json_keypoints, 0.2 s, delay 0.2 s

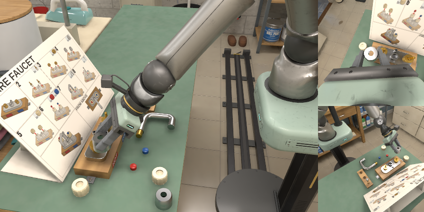R 567 357 136, 63 24 -74, 36 -93 1, 43. Camera 334 832 644, 14 -77 -62, -99 -17 -1
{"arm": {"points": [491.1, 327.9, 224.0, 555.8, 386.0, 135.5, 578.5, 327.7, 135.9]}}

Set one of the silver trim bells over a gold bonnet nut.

{"arm": {"points": [529.1, 286.5, 225.5, 592.3, 344.1, 137.2, 614.1, 296.2, 137.4]}}
